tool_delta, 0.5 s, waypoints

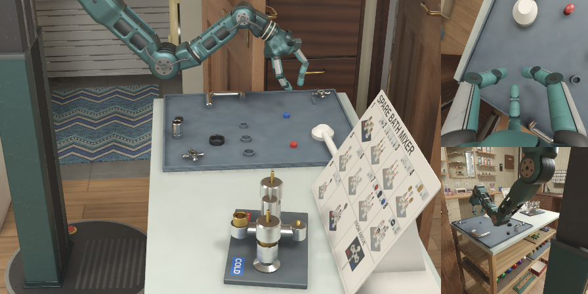R 199 847 1911, 31 93 -19, -95 30 -9, 30, tips 0 -23 153, 20 12 152, -20 12 152. Base. Camera 956, 0 48 88, 100 1 0

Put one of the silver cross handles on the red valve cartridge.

R388413524509494470499t500500500i500500500m500500500 B500500500
